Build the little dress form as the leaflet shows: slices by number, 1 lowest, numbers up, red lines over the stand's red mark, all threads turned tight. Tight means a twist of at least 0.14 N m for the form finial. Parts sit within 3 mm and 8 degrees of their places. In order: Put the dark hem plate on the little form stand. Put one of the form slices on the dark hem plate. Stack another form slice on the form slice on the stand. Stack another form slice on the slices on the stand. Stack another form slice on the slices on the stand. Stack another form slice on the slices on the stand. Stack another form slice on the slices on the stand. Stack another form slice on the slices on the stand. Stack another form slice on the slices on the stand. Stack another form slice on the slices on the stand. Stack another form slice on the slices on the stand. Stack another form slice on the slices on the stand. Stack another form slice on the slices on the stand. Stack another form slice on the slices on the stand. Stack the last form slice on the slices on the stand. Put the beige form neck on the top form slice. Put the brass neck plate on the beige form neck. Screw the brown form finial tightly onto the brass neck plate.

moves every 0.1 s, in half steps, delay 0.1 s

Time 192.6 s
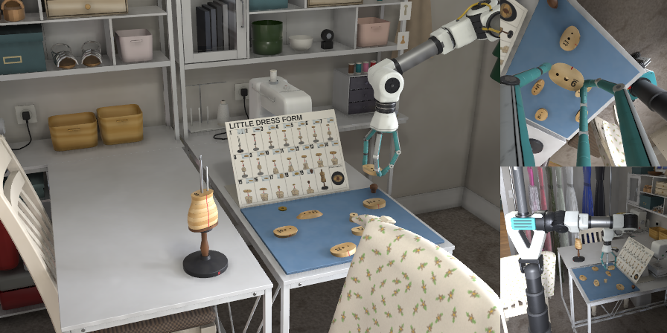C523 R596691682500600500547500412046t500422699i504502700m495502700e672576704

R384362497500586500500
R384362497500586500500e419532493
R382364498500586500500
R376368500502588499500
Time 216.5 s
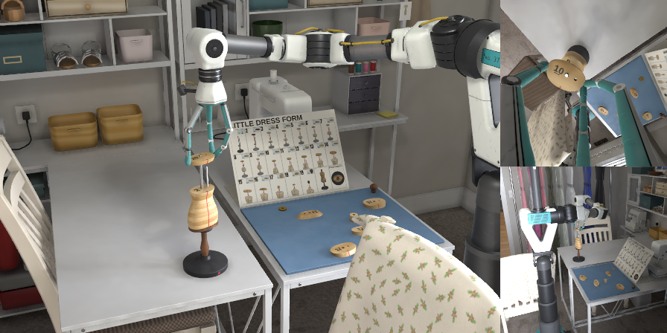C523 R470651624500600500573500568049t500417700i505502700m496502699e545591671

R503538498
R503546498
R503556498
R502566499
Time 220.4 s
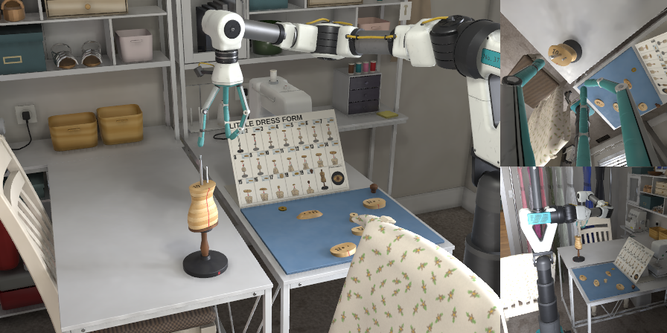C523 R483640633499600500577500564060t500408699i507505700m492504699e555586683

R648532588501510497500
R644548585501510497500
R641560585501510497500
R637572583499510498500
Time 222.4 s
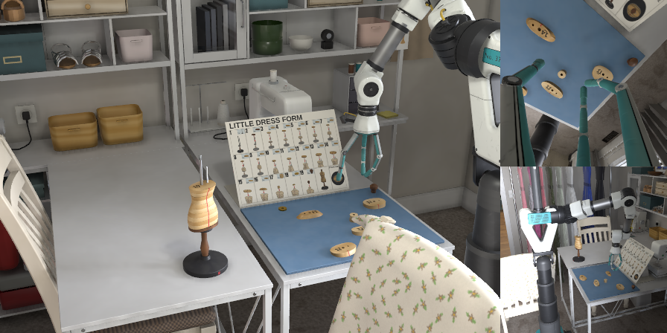C523 R588700700500600499592500540060t500408699i507505700m492504699e632549707

R605594563501510502500
R580588546501508502500
R552574528
R525552512502504499500
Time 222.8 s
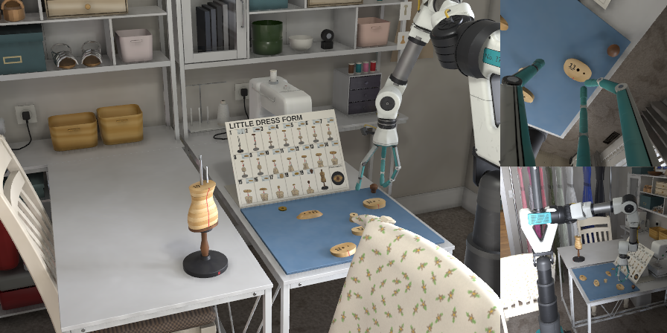C523 R604713710500600499593500536060t500408699i507505700m492504699e639559708

R508528502
hold
hold
hold
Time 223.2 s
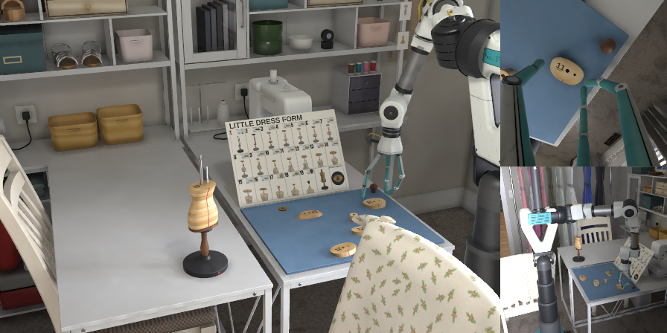C523 R609722713500600500594500534060t500408699i507505700m492504699e639564709

hold
hold
hold
R494498494
hold
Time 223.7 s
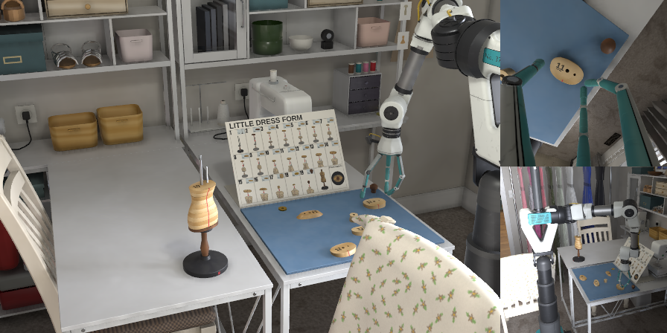C523 R609722713500600500594500533060t500408699i507505700m492504699e639564709

hold
hold
R498496497
hold
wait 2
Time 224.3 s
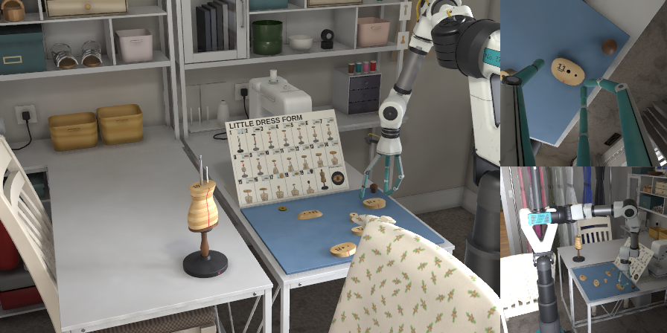C523 R608722713500600500594500533060t500408699i507505700m492504699e638564709

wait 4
R498504497500498500500e572544489
R501518494e621582476
R506532494
R510540493e591604472
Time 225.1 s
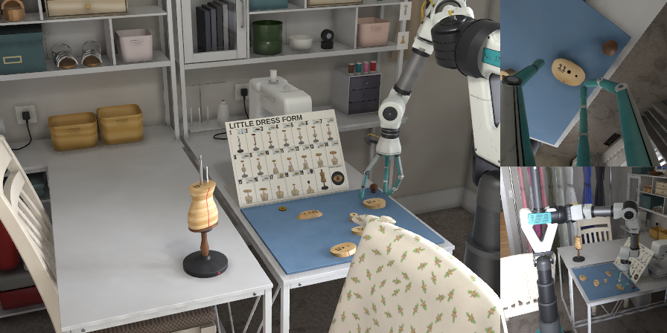C523 R608723713500600500594500534060t500408699i507505700m492504699e645568708

R504536495e563584476
R498526494e546570479
R499516496e521544489
Re508524495
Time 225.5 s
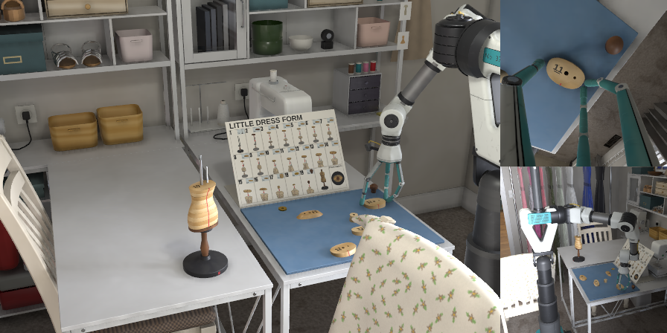C523 R609729712500600499594500534060t500408699i507505700m492504699e658581704

hold
hold
Ri501499499
Ri502499499
Rt500505500i496497500m504498500
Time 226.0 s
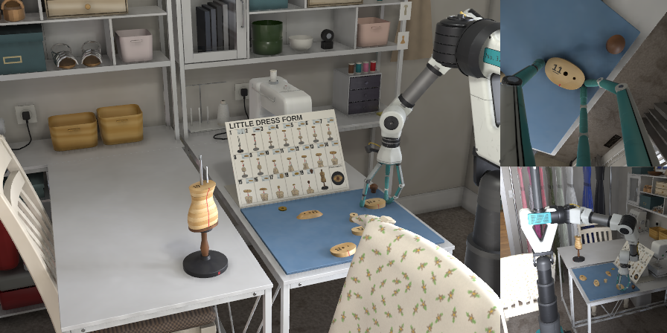C523 R609730712500600500594500534060t500408699i507505700m492504699e660583703

Ri496499500
Rt500505500i496499500m504497500
Rt500502500m502499499
Rt500505502i493496497m508496497
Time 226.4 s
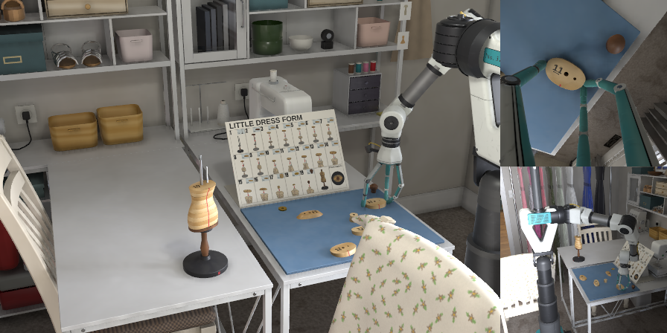C523 R609730712500600500594500534054t500412699i505503700m494503700e660583703

Rt500507502i491494496m509495496
Rt500508502i491494496m509495496
Rm509495496
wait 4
R501498497
hold
R502498499
hold
hold
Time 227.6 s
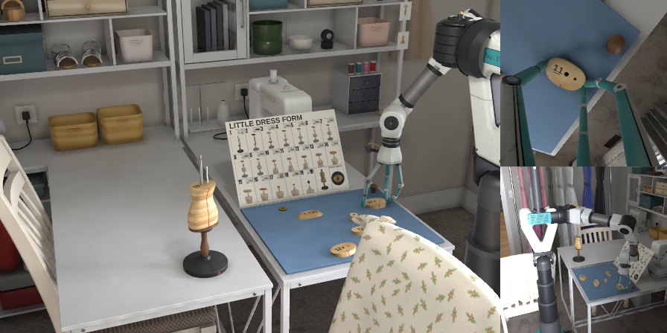C523 R609730712500600500594500534051t500414700i505503699m495502699e660583703

hold
hold
R498480497
R497460495502500499500
R485430488502498499500e506452501
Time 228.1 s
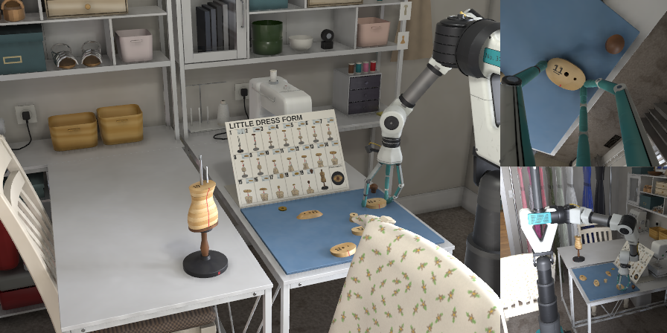C523 R610730713500600500594500534051t500414700i505503699m495502699e660583703

R470408476502496499500
R440400455500494500500
R414400437500492500500e465448513
R391406421500490500500e445462519
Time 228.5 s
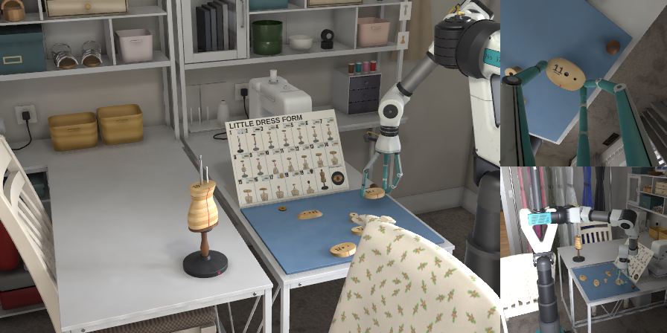C523 R606718710500600500593500536051t500414700i505503699m495502699e660573703

R382406414500490500500e441474519
R381408413500490500500e432482520
R381408413500490500500e427492519
R380408411499490498500e425500520
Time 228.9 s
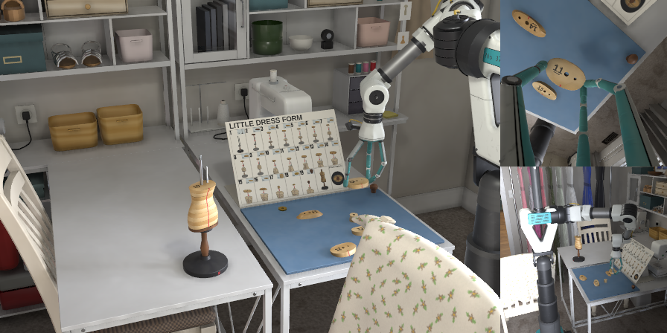C523 R588703698500600501591500541051t500414700i505503699m495502699e652567706

R380408411499490498500e419508519
R378406412500490500500e411514517
R378406412500490500500e406514516
R378406412500490500500e399522513
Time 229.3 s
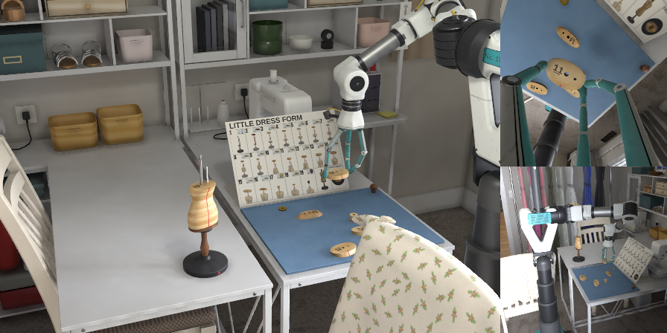C523 R569688684500600500589500546051t500414700i505503699m495502699e640567709

R381408413500490500500
R381408413500490500500
R381408413500490500500
R381408413500490500500
